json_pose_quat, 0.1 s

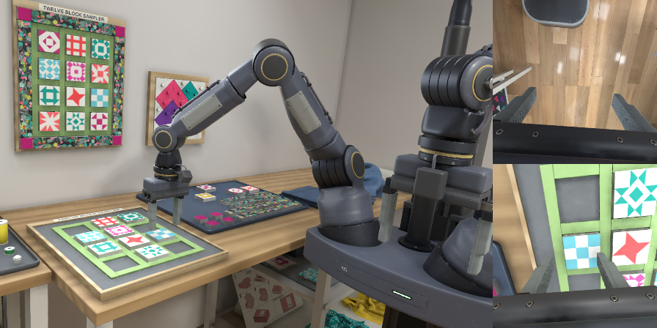R 413 -476 56, 0 0 -100, 100 2 0, 63. L 415 163 229, 0 0 -100, 0 100 0, 110. Base. Camera 955 332 421, -70 -69 -19, -71 70 9
{"right": {"position": [0.413, -0.476, 0.056], "rotation": [0.000, -0.698, -0.716, -0.001], "gripper": 0.063}, "left": {"position": [0.415, 0.163, 0.229], "rotation": [0.001, 0.000, -1.000, 0.000], "gripper": 0.110}, "base": [0.000, 0.000, 0.000]}

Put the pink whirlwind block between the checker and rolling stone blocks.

{"right": {"position": [0.370, -0.495, 0.064], "rotation": [0.001, -0.700, -0.714, 0.000]}, "left": {"rotation": [0.000, 0.000, -1.000, 0.000]}}
